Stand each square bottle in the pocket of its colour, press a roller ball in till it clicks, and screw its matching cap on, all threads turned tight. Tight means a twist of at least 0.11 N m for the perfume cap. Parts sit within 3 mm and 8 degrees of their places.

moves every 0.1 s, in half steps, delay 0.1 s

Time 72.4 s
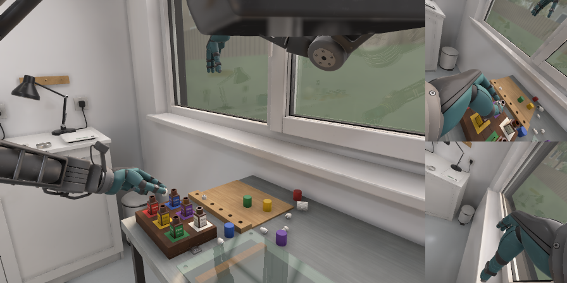C516 R501503509500600500472499596096t515488623i521606624m504606625r487607622e579491441 L464577413589545506513489401004t515467624i516441626m507455566r490458559e416506311

L495526491519502495500t501493498i500507498
L500522496t502492497i501508497m500499499r499500499
L499512502t501493498i501507498m500499498r499499498
Lt501496499i501504499r500500499
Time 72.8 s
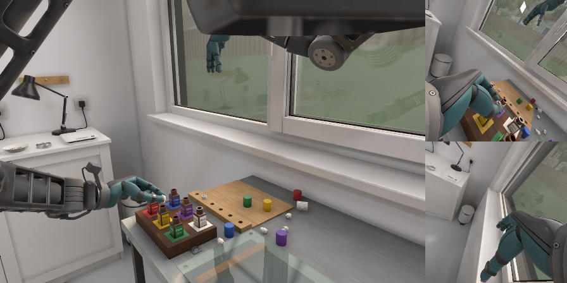C516 R501503509500600501472499596096t515488623i521606624m504606625r487607622e579491441 L463582412590541510511500401004t516467624i516441625m507456566r490458558e428515309

L500500500m499500500
Lm500501501r500501502
Lm500501502
hold
hold
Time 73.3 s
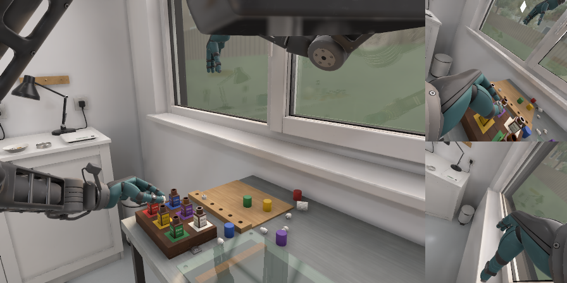C516 R501503509500600501472499596096t515488623i521606624m504606625r487607622e580491441 L463582412590542510511500401004t516467624i516441625m507456566r490458559e428515309

L499502502497500492500
L497506501494500484500
L499508502495500487500
L500508500
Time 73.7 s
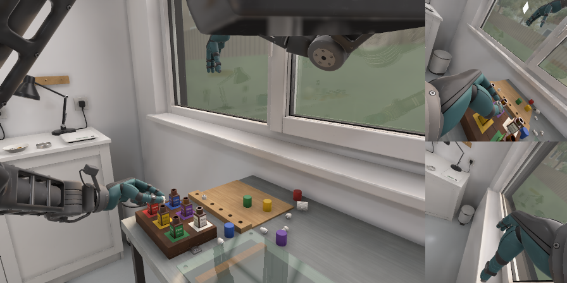C516 R501503509500600501472499596096t515488623i521606624m504606625r487607622e580491441 L462583412593536509511496401004t516467624i516441625m507456566r490458559e428516311

L500508500
L500510500
L500512500
L500510500
